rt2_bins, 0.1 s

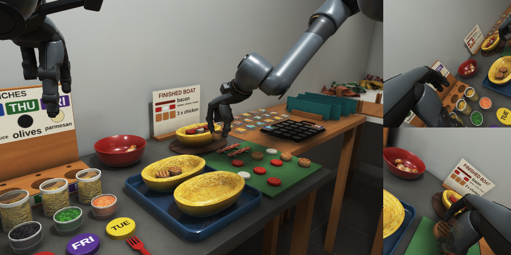R 523 -136 117, 2 0 -100, 98 -22 2, 18, tips 16 22 123, 25 68 125, 6 45 63, -14 42 56. L 480 336 299, 16 -8 -98, -86 47 -17, 75, tips 17 -1 124, 28 -93 125, 6 -92 125, -13 -40 66. Base. Camera 16 506 392, 66 -68 -31, -72 -70 1

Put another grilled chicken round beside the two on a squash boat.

0 128 146 128 128 128 128 250 128 128 128 128 128 128 128 128 128 128 128 128 128 128 128 128 128 128 56 128 128 128 128 128 128 128 128 128 128 128 128 128 128 128
